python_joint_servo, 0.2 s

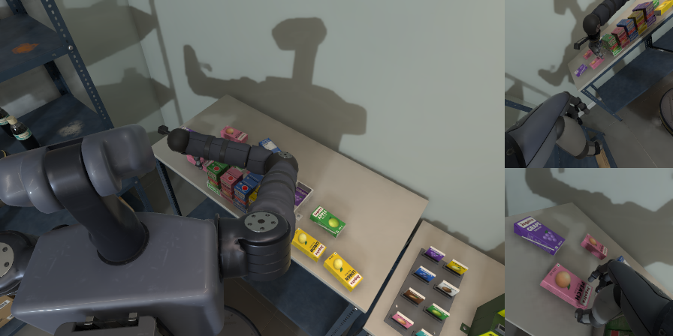R joints 65 19 -77 95 31 -109 105, 560 -79 40, 0 0 -100, 76 -65 0, 38, tips 15 11 124, 15 83 125, 7 44 74, -10 40 66, -21 39 59. L joints 109 99 -100 127 106 -64 -21, 380 338 180, 0 0 -100, -67 74 0, 37, tips 15 -11 124, 15 -83 125, 6 -43 74, -10 -40 66, -22 -39 59. Torso joints 718. Camera -191 -190 877, 64 -4 -77, -8 -100 -1
right.servo_j([1.135, 0.325, -1.340, 1.666, 0.539, -1.906, 1.835])
right.gripper.move(0.038)
right.move_thumb(0.015, 0.011, 0.124)
right.move_index(0.015, 0.083, 0.125)
right.move_middle(0.007, 0.044, 0.074)
right.move_ring(-0.010, 0.040, 0.066)
right.move_little(-0.021, 0.039, 0.059)
left.servo_j([1.904, 1.721, -1.740, 2.211, 1.851, -1.118, -0.373])
left.gripper.move(0.037)
left.move_thumb(0.015, -0.011, 0.124)
left.move_index(0.015, -0.083, 0.125)
left.move_middle(0.006, -0.043, 0.074)
left.move_ring(-0.010, -0.040, 0.066)
left.move_little(-0.022, -0.039, 0.059)
torso.move(0.718)

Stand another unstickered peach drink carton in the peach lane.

right.servo_j([1.122, 0.324, -1.346, 1.663, 0.529, -1.896, 1.839])
right.gripper.move(0.034)
right.move_thumb(0.015, 0.015, 0.124)
right.move_index(0.015, 0.079, 0.125)
left.move_middle(0.006, -0.044, 0.073)
left.move_ring(-0.010, -0.041, 0.065)
left.move_little(-0.021, -0.039, 0.058)
